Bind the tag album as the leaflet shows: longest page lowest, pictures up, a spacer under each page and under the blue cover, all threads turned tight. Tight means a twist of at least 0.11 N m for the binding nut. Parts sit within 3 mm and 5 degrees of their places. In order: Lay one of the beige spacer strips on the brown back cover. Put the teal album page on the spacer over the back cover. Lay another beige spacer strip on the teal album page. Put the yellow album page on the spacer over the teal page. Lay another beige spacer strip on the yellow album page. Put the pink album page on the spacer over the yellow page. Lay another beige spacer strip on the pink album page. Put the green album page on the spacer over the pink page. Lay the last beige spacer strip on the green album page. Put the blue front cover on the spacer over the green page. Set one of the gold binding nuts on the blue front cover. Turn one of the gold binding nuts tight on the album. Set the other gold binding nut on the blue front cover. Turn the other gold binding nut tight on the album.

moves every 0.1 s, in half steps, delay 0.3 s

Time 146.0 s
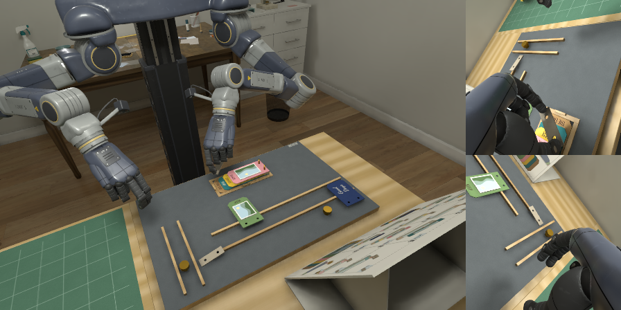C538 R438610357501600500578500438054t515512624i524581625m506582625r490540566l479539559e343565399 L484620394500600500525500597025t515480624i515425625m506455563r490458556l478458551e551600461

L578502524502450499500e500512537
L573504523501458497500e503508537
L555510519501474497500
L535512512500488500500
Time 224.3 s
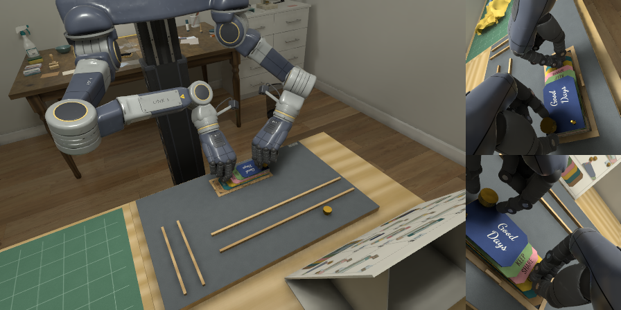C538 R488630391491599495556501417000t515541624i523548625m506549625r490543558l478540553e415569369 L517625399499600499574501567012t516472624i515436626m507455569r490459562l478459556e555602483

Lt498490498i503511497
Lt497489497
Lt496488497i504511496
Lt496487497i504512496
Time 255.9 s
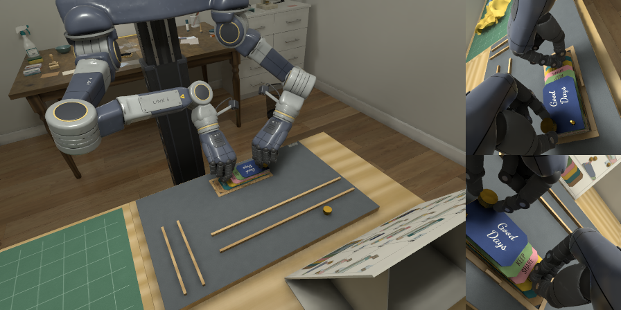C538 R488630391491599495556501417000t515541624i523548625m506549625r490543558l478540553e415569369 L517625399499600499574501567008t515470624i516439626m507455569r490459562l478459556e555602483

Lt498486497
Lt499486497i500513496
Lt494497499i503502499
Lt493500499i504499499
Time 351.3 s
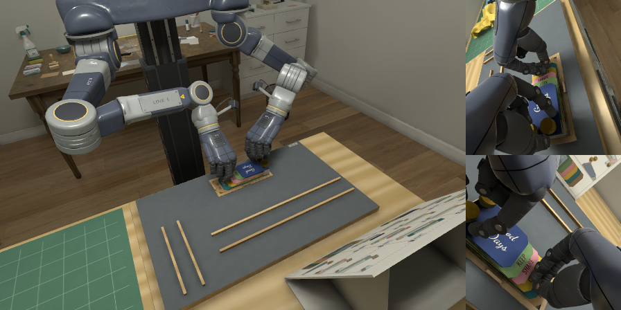C538 R488630391491599495556501417000t514541624i523548624m506549625r490543558l479541552e415569369 L514625406500600499574501567010t505470625i525437626m507455569r490459562l479459555e559598491

Lt501488498i501513498
Lt498489498i501512498
Lt498490498
Lt498489498i503510497
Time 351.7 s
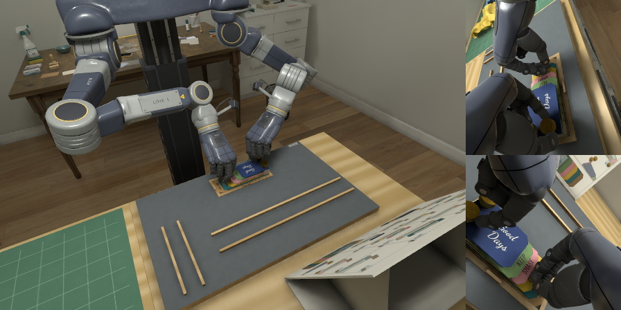C538 R488630391491599495556501417000t514541624i523548624m506549625r490543558l479541552e415569369 L514625406500600499574501567011t516471624i516437625m507455569r490459562l479459555e559598491

Lt497489498i503511497
Lt496488497i504511496
Lt496487497i504512496
Lt497486498i504512497
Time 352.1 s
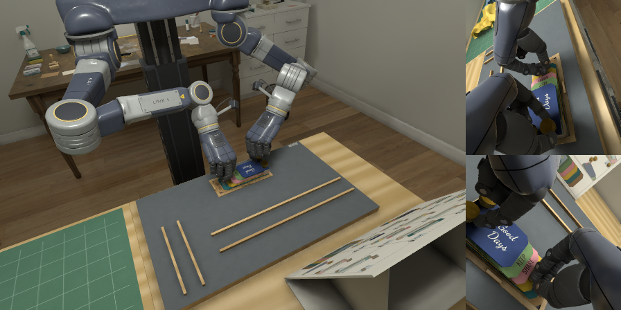C538 R488630391491599495556501417000t514541624i523548624m506549625r490543558l479541552e415569369 L514625406500600499574501567008t514470625i516439626m507455569r490459562l479459555e559598491

Lt499486498i503512497
Lt500486498i501512497
Lt496497500i502502500
Lt495499500i503499500
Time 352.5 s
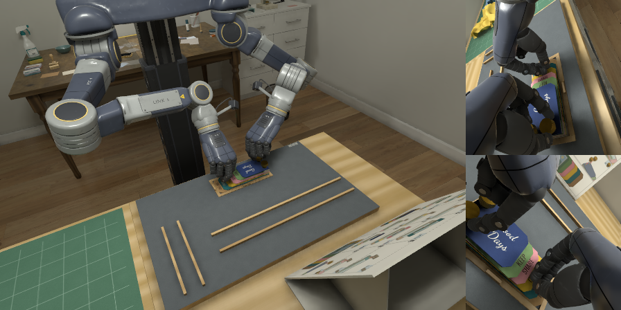C538 R488630391491599495556501417000t514541624i523548624m506549625r490543558l479541552e415569369 L514625406500600499574501567005t507468625i523442626m507455569r490459562l479459555e559598491

Lt495501500i504497500
Lt499503499i502496499
Lt505506499i496494500
Lt512508499i489493500
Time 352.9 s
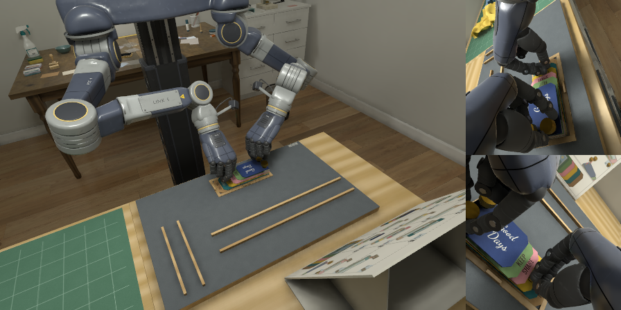C538 R488630391491599495556501417000t514541624i523548624m506549625r490543558l479541552e415569369 L514625406500600499574501567002t501466625i528443626m507455569r490459562l479459555e559598491

Lt514507500i486495500
Lt511502500i491499500
Lt506495499i497505499
Lt502489498i501511498
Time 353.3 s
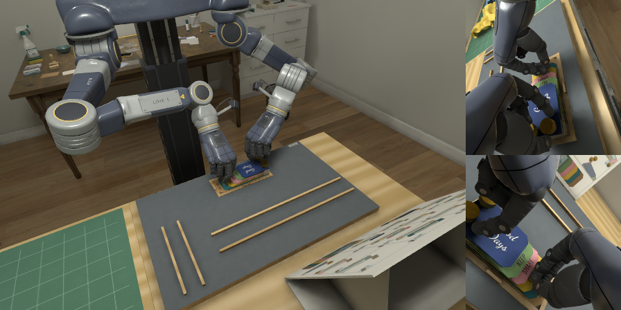C538 R488630391491599495556501417000t514541624i523548624m506549625r490543558l479541552e415569369 L514625406500600499574501567012t508472624i521435626m507455569r490459562l479459555e559598491

Lt500487498i501513498
Lt498490498i502511498
Lt497490498
Lt497489497i503511496
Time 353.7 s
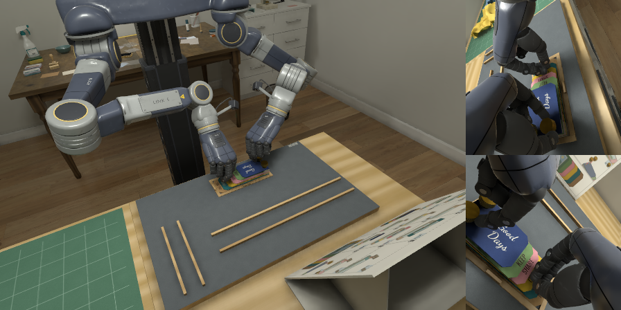C538 R488630391491599495556501417000t514541624i523548624m506549625r490543558l479541552e415569369 L514625406500600499574501567008t516470624i516438626m507455569r490459562l479459555e559598491

Lt496489497i503511496
Lt496488497i504512496
Lt497487498i504512497
Lt498486498i503512497
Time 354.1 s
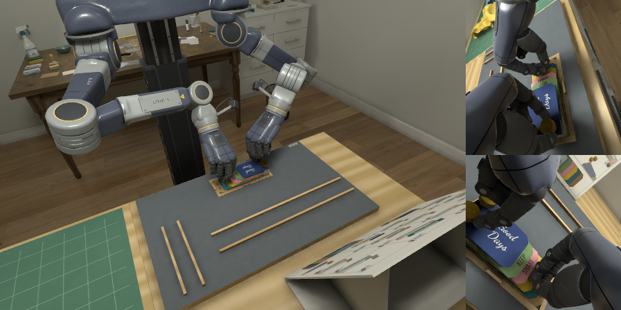C538 R488630391491599495556501417000t514541624i523548624m506549625r490543558l479541552e415569369 L514625406500600499574501567008t513470624i517439626m507455569r490459562l479459555e559598491

Lt499486498i501512497
Lt501486498i500512497
Lt496498500i503501500
Lt495501500i505498500
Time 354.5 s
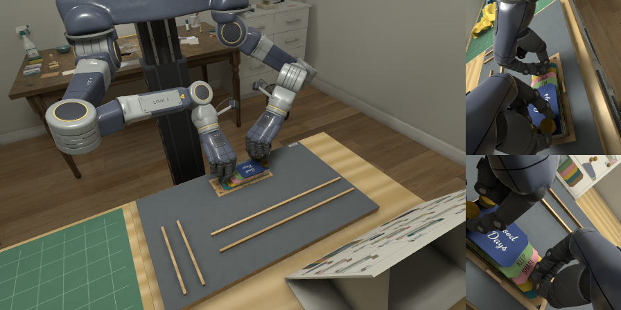C538 R488630391491599495556501417000t514541624i523548624m506549625r490543558l479541552e415569369 L514625406500600499574501567004t506467625i524442626m507455569r490459562l479459555e559598491

Lt496502500i503496500
Lt502505500i499494500
Lt509507500i492492500
L498500501t514507500i487493500
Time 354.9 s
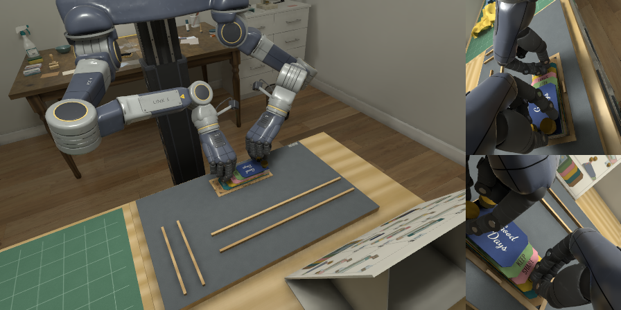C538 R488630391491599495556501417000t514541624i523548624m506549625r490543558l479541552e415569369 L514625406500600499574501567002t501466625i528443626m507455569r490459562l479459555e559598491

Lt513503499i489497500
Lt508498499i494503500
Lt503492498i499509498
Lt500488498i501513498
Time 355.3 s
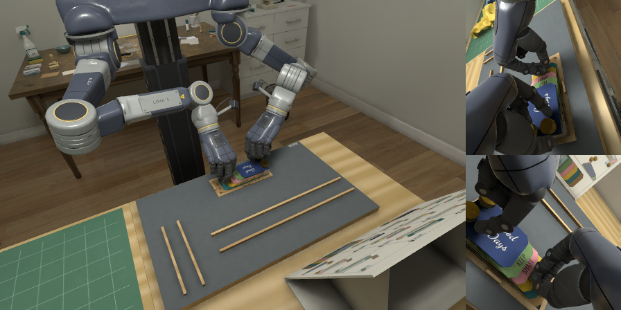C538 R488630391491599495556501417000t514541624i523548624m506549625r490543558l479541552e415569369 L514625406500600499574501567014t511473625i519434626m507455569r490459562l479459555e559598491

Lt498489498i502512497
hold
Lt497490498
Lt496489497i503511496
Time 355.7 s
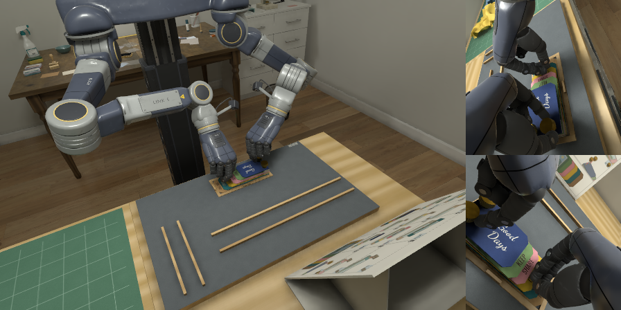C538 R488630391491599495556501417000t514541624i523548624m506549625r490543558l479541552e415569369 L514625406500600499574501567008t516470624i515438626m507455569r490459562l479459555e559598491

Lt496488497i504511496
Lt496487498i505512497
Lt497486498
Lt499486498i502513497
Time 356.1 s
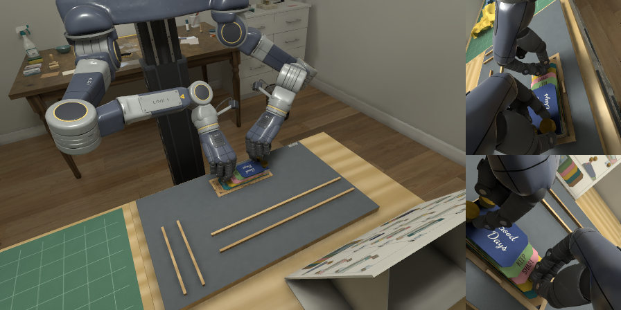C538 R488630391491599495556501417000t514541624i523548624m506549625r490543558l479541552e415569369 L514625406500600499574501567008t513469624i518439626m507455569r490459562l479459555e559598491

hold
Lt497497500i503502500
Lt495500500i504499500
Lt495501500i504498500
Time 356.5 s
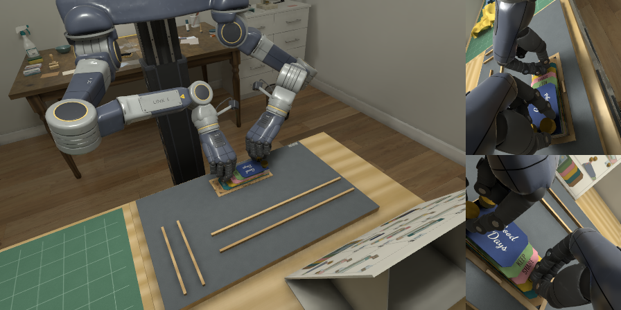C538 R488630391491599495556501417000t514541624i523548624m506549625r490543558l479541552e415569369 L514625406500600499574501567003t505466625i525443626m507455569r490459562l479459555e559598491

Lt499504499i500496499
Lt506507500i494493500
Lt513507500i489492500
Lt514506500i488495500
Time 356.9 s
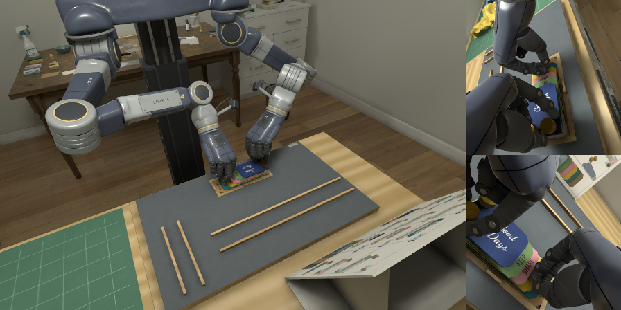C538 R488630391491599495556501417000t514541624i523548624m506549625r490543558l479541552e415569369 L514625406500600499574501567003t500466625i530442626m507455569r490459562l479459555e559598491

Lt510500499i492500500
Lt504494498i497507499
Lt501489498i500512498
Lt501488498i502512498
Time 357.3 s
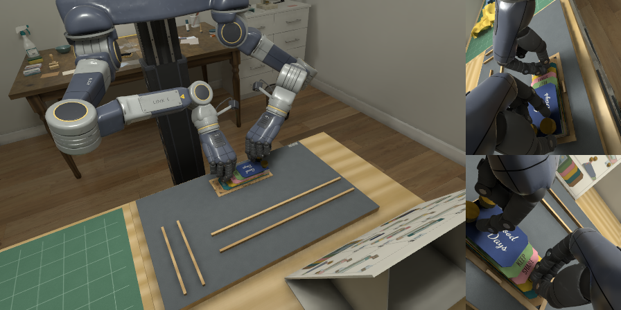C538 R488630391491599495556501417000t514541624i523548624m506549625r490543558l479541552e415569369 L514625406500600499574501567014t514474625i517434626m507455569r490459562l479459555e559598491

Lt498490498i502511497
Lt497490498
Lt497489497i503511496
Lt496488498i504511497
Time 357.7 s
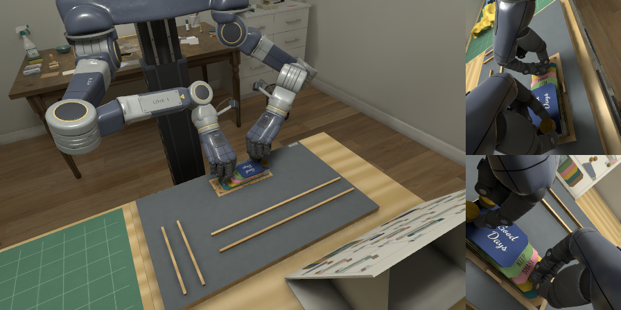C538 R488630391491599495556501417000t514541624i523548624m506549625r490543558l479541552e415569369 L514625406500600499574501567008t516470624i516439626m507455569r490459562l479459555e559598491

Li504512497
Lt497487498i504512497
Lt498486498i503513497
Lt499486498
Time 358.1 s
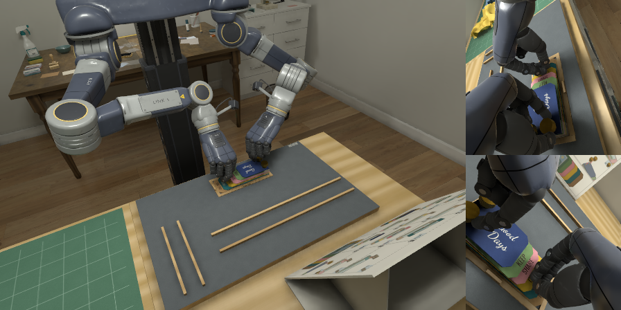C538 R488630391491599495556501417000t514541624i523548624m506549625r490543558l479541552e415569369 L514625406500600499574501567007t511469625i519439626m507455569r490459562l479459555e559598491

Li499512497
Lt496499499i503500499
Lt495501499i504497499
Lt497503500i502496500
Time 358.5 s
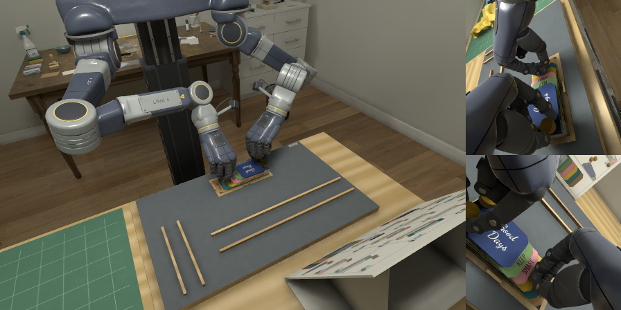C538 R488630391491599495556501417000t514541624i523548624m506549625r490543558l479541552e415569369 L514625406500600499574501567002t504466625i526444626m507455569r490459562l479459555e559598491

Lt503506500i497493500
Lt510508500i490493500
Lt515507500i487494500
Lt512503500i490498500
